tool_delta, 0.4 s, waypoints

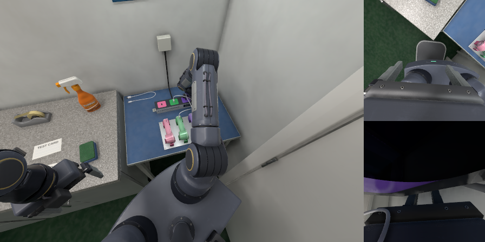R 173 718 567, 71 67 -22, 30 0 95, 29. L -286 429 40, 0 100 0, 69 0 72, 110. Base. Head -45 58. Camera 738, 0 85 53, 100 0 0

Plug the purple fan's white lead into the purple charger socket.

R501500505503501503500 L500500500500500500500 B500500500 E501500
